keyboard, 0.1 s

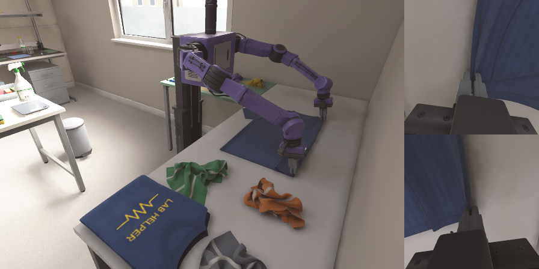R 389 607 745, 20 97 -14, 79 -24 -56, 4. L 751 608 1254, 19 97 -14, -79 24 57, 8. Base. Camera 1416, 0 50 86, 100 0 0

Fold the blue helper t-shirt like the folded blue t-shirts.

R> z15 L> x3
